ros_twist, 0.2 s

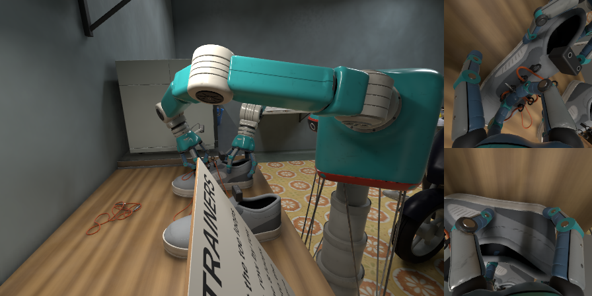R 371 172 54, 9 39 -91, -99 17 -3, 91, tips 0 -57 123, 59 0 123, 0 48 123, -54 0 123. L 474 240 83, -41 -15 -90, -72 -56 42, 0, tips 0 5 111, 76 0 122, 0 -7 111, -75 0 122. Base. Camera 100 817 364, 43 -85 -30, -89 -45 -3

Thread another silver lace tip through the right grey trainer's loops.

right_twist: {linear: {x: 0.000, y: 0.000, z: 0.000}, angular: {x: 0.00, y: 0.00, z: 0.00}}
right_gripper: {position: 0.077}
right_thumb: {thumb_x: 0.000, thumb_y: 0.000, thumb_z: 0.000}
right_index: {index_x: 0.000, index_y: 0.000, index_z: 0.000}
right_middle: {middle_x: 0.000, middle_y: 0.000, middle_z: 0.000}
right_ring: {ring_x: 0.000, ring_y: 0.000, ring_z: 0.000}
left_twist: {linear: {x: -0.003, y: -0.007, z: -0.009}, angular: {x: -0.19, y: -0.14, z: 0.15}}
left_gripper: {position: 0.000}
left_thumb: {thumb_x: 0.000, thumb_y: 0.000, thumb_z: 0.000}
left_index: {index_x: 0.000, index_y: 0.000, index_z: 0.000}
left_middle: {middle_x: 0.000, middle_y: 0.000, middle_z: 0.000}
left_ring: {ring_x: 0.000, ring_y: 0.000, ring_z: 0.000}
cmd_vel: {linear: {x: 0.000, y: 0.000}, angular: {z: 0.00}}
